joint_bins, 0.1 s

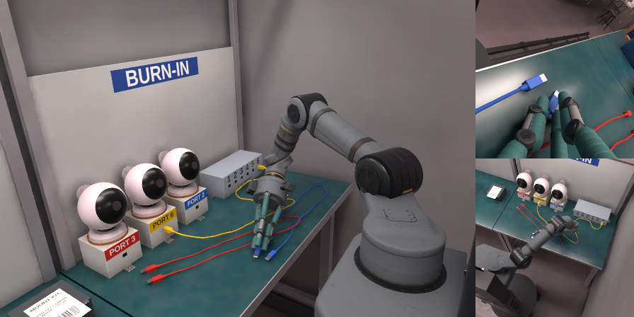R joints 67 -38 66 85 -112 -98 140, 420 -102 21, -23 83 -50, -15 48 86, 16. Torso joints 694. Base. Camera -14 594 593, 54 -76 -36, -83 -56 -5

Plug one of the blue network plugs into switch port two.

131 124 127 127 129 126 131 16 129 128 128 128
